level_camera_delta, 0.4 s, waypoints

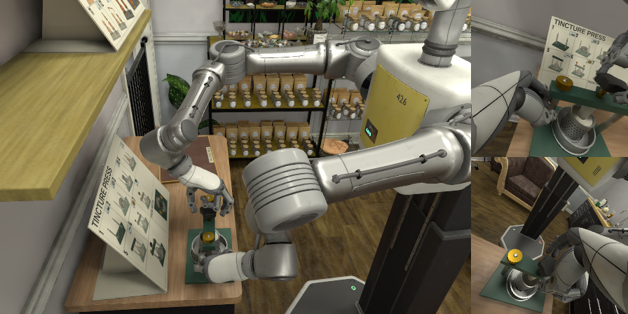R -58 654 721, 1 100 -1, 100 -1 -8, 61, tips 12 12 134, 26 89 136, 7 89 135, -11 43 71. L -52 756 639, -31 64 70, 92 0 40, 8, tips 16 -38 133, 27 -60 136, 7 -63 135, -11 -46 60. Base. Camera 1600, 1 56 83, 100 -2 0

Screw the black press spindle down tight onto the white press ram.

R499499500502430501501t500499500i500500499m500500500r500500500 L500499499500500500492t494486495i497510496m499506498r500501500 B500500500
